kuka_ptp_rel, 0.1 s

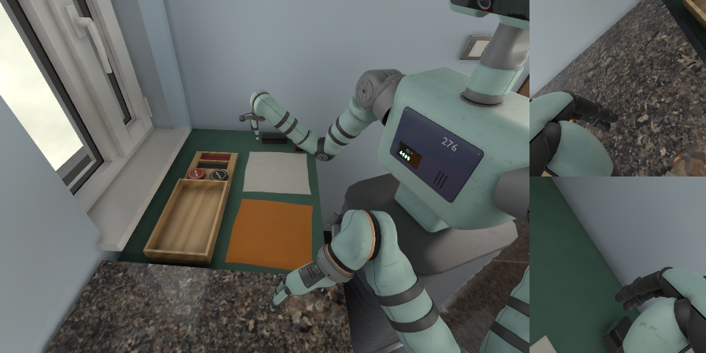R joints 9 21 39 113 37 -143 107, 291 -583 94, 1 1 -100, -13 -99 -1, 77, tips 12 -5 104, 18 84 105, 4 84 106. L joints 39 31 -35 129 75 -140 111, 421 114 155, 0 0 -100, -100 0 0, 81, tips 13 10 103, 18 -89 104, 3 -90 105. Torso joints 312. Base. Camera 550 297 663, -24 -71 -66, -95 33 0

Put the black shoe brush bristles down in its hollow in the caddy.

R: PTP_REL {A1 -1.74, A2 -0.44, A3 2.73, A4 1.24, A5 -0.12, A6 0.25, A7 -0.54}
R: GRIP(76.6)
